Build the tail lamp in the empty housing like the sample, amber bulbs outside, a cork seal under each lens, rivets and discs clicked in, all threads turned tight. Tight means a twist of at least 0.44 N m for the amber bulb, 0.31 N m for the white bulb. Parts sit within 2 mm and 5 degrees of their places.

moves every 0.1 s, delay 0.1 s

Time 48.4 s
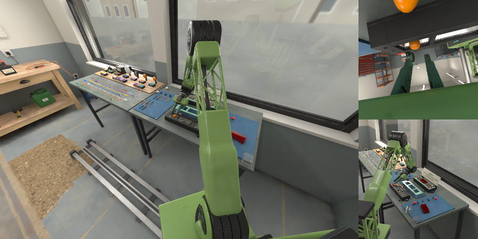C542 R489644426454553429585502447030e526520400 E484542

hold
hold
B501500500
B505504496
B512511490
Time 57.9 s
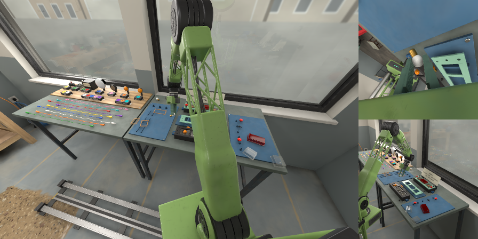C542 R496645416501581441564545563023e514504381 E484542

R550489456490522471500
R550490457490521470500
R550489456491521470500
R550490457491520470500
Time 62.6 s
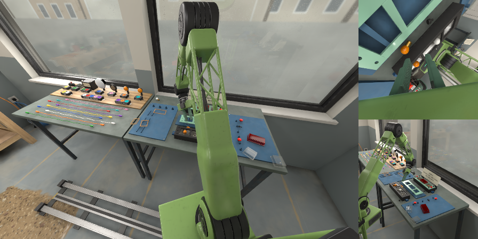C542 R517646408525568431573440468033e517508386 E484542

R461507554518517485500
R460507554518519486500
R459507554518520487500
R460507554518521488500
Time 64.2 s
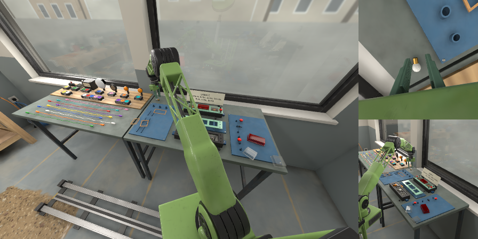C542 R448655501511599488441497419033e482548410 E484542

R487503518506509501500
R494501508503504501500
hold
hold
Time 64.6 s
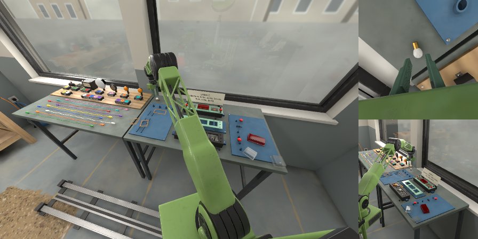C542 R445655505510599492434500425033e481552411 E484542

hold
R501504499500499500500
R501509499
R501514499500498500500
R501516499501498500500
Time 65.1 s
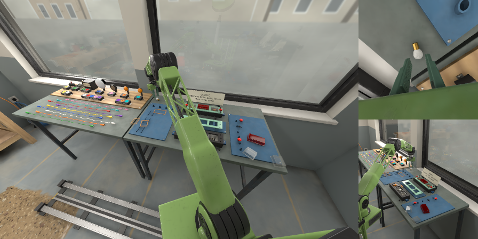C542 R445658505510599492435500424033e481552411 E484542

R501514499
R501510499500499500500
R501507499
R500504499
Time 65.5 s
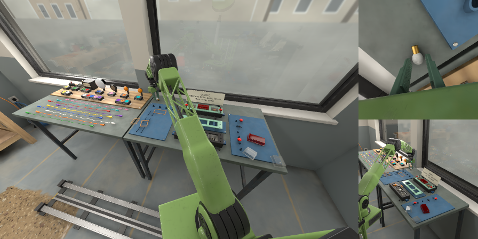C542 R446663505510599492437500422033e480554412 E484542

R500501500
R500501500500500500484
R500500500
hold
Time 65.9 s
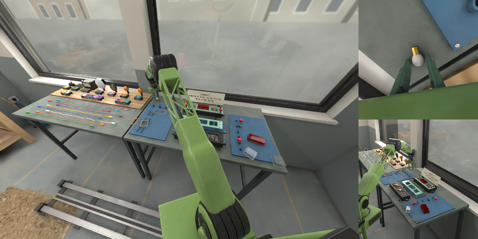C542 R446664504510599492437500422028e480554412 E484542

hold
hold
hold
R500500500500500500490
hold
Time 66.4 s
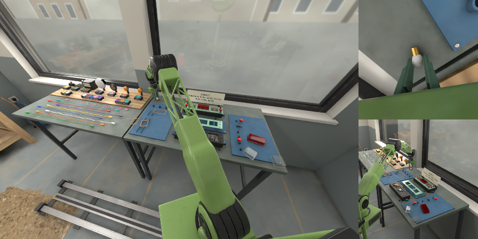C542 R446664504510599492437500422023e480554412 E484542

hold
hold
hold
R500488500
R500477500
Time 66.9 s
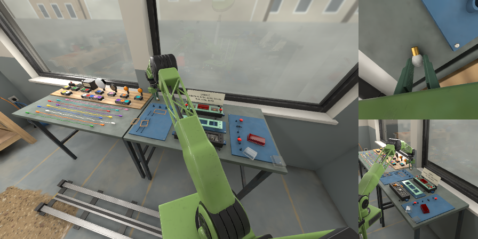C542 R446664504510599492437500422023e480553412 E484542

R500474500
R500482500
R500491500
R500496500
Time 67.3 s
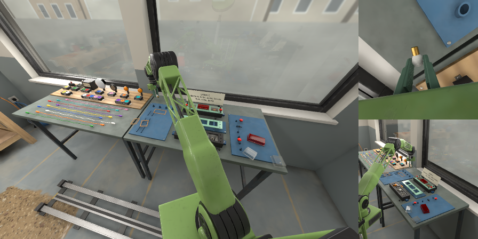C542 R446654504510599492437500422023e481549410 E484542

hold
hold
B500499501
B497494503
B492486509
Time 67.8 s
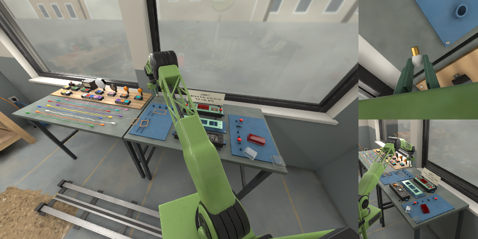C542 R446654504510599492437500422023e482549410 E484542

B486476515
B480467522
B475460527
B471454531
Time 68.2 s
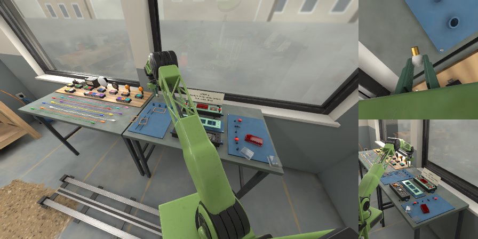C542 R446654504510599492437500422023e482549408 E484542

B467449534
B463447537
B460447538
B459448537
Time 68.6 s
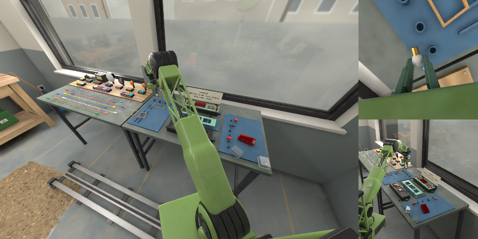C542 R446654504510599492437500422023e481549410 E484542

B459451536
B461456533
B465462530
B469469525
